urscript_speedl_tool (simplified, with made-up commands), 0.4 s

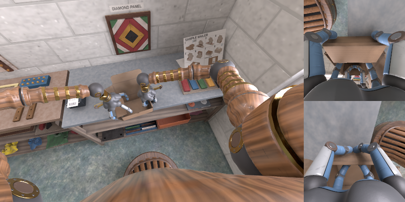R -24 842 484, 10 99 3, -42 7 -90, 16, tips 0 -21 174, 14 -7 172, -4 15 171, -15 5 170. L -221 811 413, 29 95 10, -87 21 45, 139, tips 0 79 179, 79 0 179, 0 -79 179, -78 0 179. Base. Camera 1693, 0 86 50, 100 0 0

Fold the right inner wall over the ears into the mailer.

right: speedl(in_tool([0.000, 0.000, 0.000, 0.00, 0.00, 0.00]), a=5)
right: rq_move(253)
right: set_thumb([0.000, 0.000, 0.000])
right: set_index([0.003, 0.003, 0.000])
right: set_middle([0.000, -0.003, 0.000])
right: set_ring([0.000, -0.003, -0.002])
left: speedl(in_tool([-0.002, -0.002, -0.052, 0.18, -0.18, 0.00]), a=5)
left: rq_move(74)
left: set_thumb([0.000, 0.000, 0.000])
left: set_index([0.000, 0.000, 0.000])
left: set_middle([0.000, 0.000, 0.000])
left: set_ring([0.000, 0.000, 0.000])
set_base([0.000, 0.000, 0.000])
